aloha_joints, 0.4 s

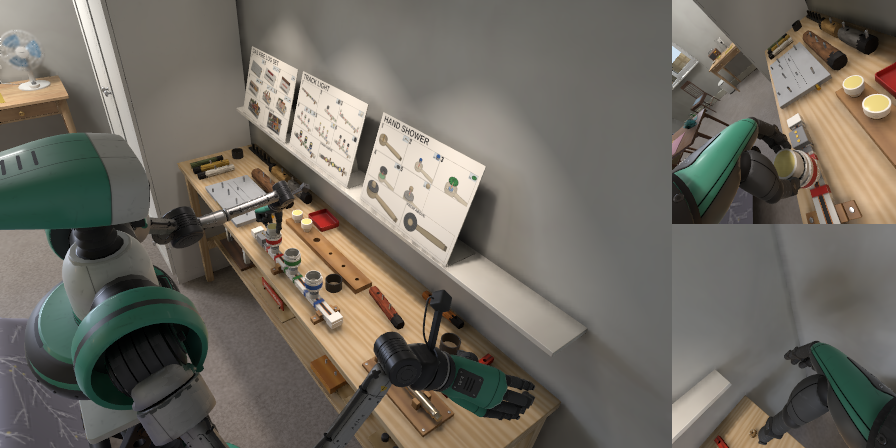R joints 14 42 27 115 27 -83 78, 501 -500 448, 73 26 -64, 34 -94 1, 96, tips 15 -12 123, 21 106 124, 4 106 125, -13 107 122, -28 104 102. L joints 44 27 -20 55 -4 -97 94, 544 470 146, 0 0 -100, 14 -99 0, 40, tips 15 -18 125, 24 -72 126, 6 -74 126, -10 -40 66, -21 -40 59. Torso joints 395. Base. Camera 9 -760 1096, 45 68 -58, 84 -54 1
[0.764, 0.473, -0.344, 0.963, -0.066, -1.696, 1.641, 0.41, 0.015, -0.018, 0.125, 0.024, -0.072, 0.126, 0.006, -0.074, 0.126, -0.010, -0.040, 0.066, -0.021, -0.040, 0.059, 0.247, 0.735, 0.467, 2.013, 0.475, -1.442, 1.365, 1.00, 0.015, -0.012, 0.123, 0.021, 0.106, 0.124, 0.004, 0.106, 0.125, -0.013, 0.107, 0.122, -0.028, 0.104, 0.102, 0.395, 0.000, 0.000, 0.000]

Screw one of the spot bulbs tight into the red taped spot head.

[0.482, 0.709, -0.321, 1.357, 0.202, -1.346, 1.098, 0.21, 0.019, -0.062, 0.107, 0.022, -0.050, 0.119, 0.006, -0.052, 0.117, -0.010, -0.040, 0.063, -0.021, -0.040, 0.056, 0.248, 0.735, 0.467, 2.014, 0.474, -1.443, 1.366, 1.00, 0.015, -0.012, 0.123, 0.021, 0.106, 0.124, 0.004, 0.106, 0.125, -0.013, 0.107, 0.122, -0.028, 0.104, 0.102, 0.395, 0.000, 0.000, 0.000]
